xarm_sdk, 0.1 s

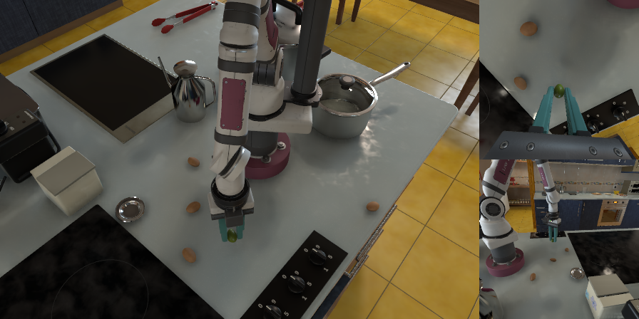R 276 -41 51, 0 0 -100, -28 96 0, 21. Camera 679 9 775, -64 -5 -76, -8 100 0
arm.set_servo_cartesian([276.0, -41.0, 50.8, -180.0, 0.2, -164.0])
arm.set_gripper_position(223)

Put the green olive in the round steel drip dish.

arm.set_servo_cartesian([264.9, -77.0, 78.8, -180.0, 0.0, -164.0])
arm.set_gripper_position(201)
